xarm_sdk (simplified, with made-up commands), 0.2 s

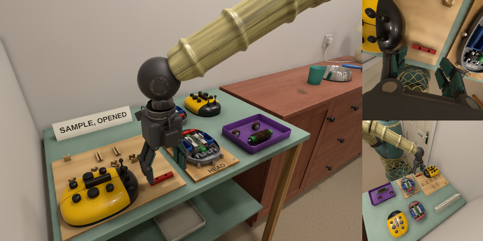R 672 -87 870, 1 0 -100, -22 -97 0, 78. Camera 336 172 1244, 63 -60 -49, -69 -72 -1
arm.set_servo_cartesian([672.2, -87.3, 870.2, 179.9, -0.5, -13.0])
arm.set_gripper_position(591)

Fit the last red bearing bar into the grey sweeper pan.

arm.set_servo_cartesian([671.3, -87.3, 864.0, 180.2, -0.3, -13.0])
arm.set_gripper_position(614)
